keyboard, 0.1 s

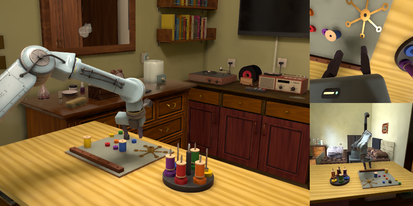R -54 422 1182, 11 94 31, 96 -2 -28, 47. Base. Camera 527, 0 25 97, 100 -1 0

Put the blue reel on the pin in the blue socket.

> a14 f5 w13
